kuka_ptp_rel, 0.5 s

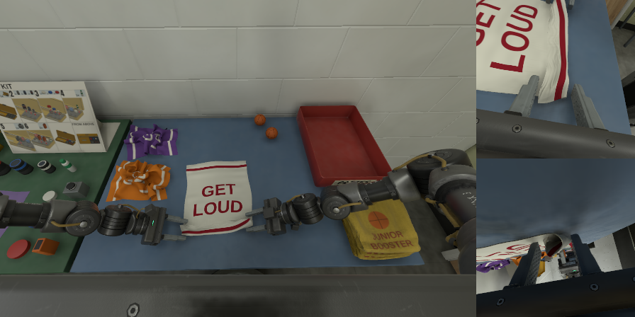R joints 60 35 -125 107 3 -1 -135, 340 -42 821, -2 83 -56, -100 -3 0, 44. L joints 57 57 -122 109 0 12 -146, 315 190 821, 2 -83 -56, -100 -3 0, 47. Torso joints 824. Base. Head 0 54. Camera 123 0 1509, 58 0 -81, 0 -100 0

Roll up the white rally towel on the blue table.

R: PTP_REL {A1 -0.47, A2 -0.30, A3 0.04, A4 -0.88, A5 0.21, A6 0.50, A7 -0.20}
R: GRIP(35.6)
L: PTP_REL {A1 -0.37, A2 -0.35, A3 0.09, A4 -0.67, A5 0.24, A6 0.33, A7 -0.06}
L: GRIP(38.0)
